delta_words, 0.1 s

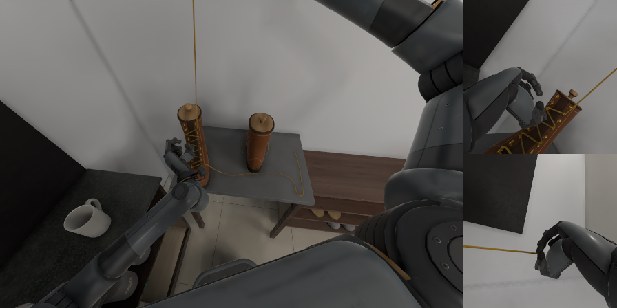R -69 -94 464, -86 4 50, -47 -44 -77, 0, tips 17 41 108, 24 50 109, 6 45 65, -13 42 58. L -179 414 406, 13 8 99, 95 29 -15, 3, tips 17 -32 107, 25 -61 109, 6 -43 75, -13 -41 66. Base. Camera 629, 0 76 65, 100 0 0

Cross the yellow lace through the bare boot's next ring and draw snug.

R right 3 down 4 away 1 tipaway 0t502503498i500496498m500500500r500499501 L right 1 up 2 away 1 tipaway 0 close 1t500501500i500500500m500500500r500501500 B500500500
